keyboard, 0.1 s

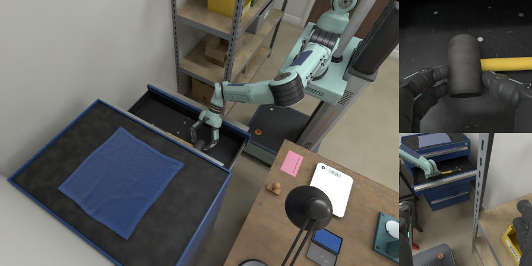R 384 580 1312, -65 55 -53, -58 9 81, 152, tips 0 -92 177, 15 90 178, -15 90 178. L 33 1039 620, -34 75 -57, -85 1 52, 46, tips 0 35 176, 15 -31 175, -15 -35 178. Camera 1811, 2 84 55, 100 -3 0

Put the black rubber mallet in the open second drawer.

L> r3 x15
